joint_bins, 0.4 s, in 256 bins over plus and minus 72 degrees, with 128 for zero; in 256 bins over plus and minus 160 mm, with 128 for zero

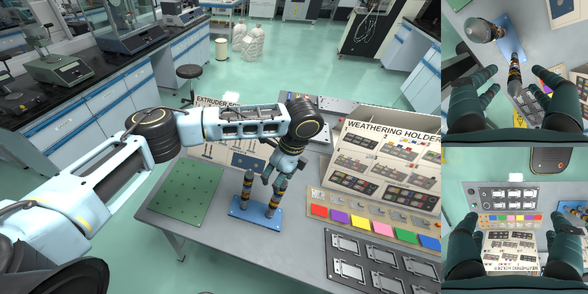R joints 17 112 2 108 -64 101 108, 360 -427 432, 0 0 -100, 0 100 0, 112, tips 19 -66 131, 19 66 131, -19 66 131, -19 -66 131. L joints 82 7 -83 78 81 -94 -137, 474 -38 237, 0 0 -100, 89 -46 0, 53, tips 19 35 131, 19 -34 131, -19 -33 131, -19 33 131. Torso joints 775. Base. Head 19 46. Camera 130 24 689, 66 23 -72, 32 -95 0

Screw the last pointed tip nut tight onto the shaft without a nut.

128 128 128 128 128 128 128 255 128 128 128 128 128 128 128 128 128 128 128 128 124 129 132 135 125 125 223 117 128 127 128 128 129 128 128 128 128 128 128 128 128 128 128 128 128 128
